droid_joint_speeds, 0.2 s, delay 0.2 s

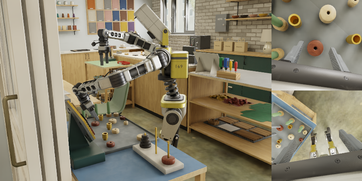R joints 113 13 -93 75 -68 98 -117, 465 -23 1183, 0 0 -100, 0 -100 0, 110. L joints 69 48 -85 69 102 -88 56, 445 293 885, -33 -26 -91, -61 79 0, 67. Torso joints 472. Base. Camera -126 1788 1417, 19 -95 -23, -98 -19 -3

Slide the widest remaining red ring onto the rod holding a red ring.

[0.00, 0.00, 0.00, 0.01, 0.00, 0.00, 0.00, 0.00, -0.15, -0.12, 0.00, -0.21, -0.05, 0.13, -0.13, 0.39, 0.000, 0.000, 0.000, 0.00]
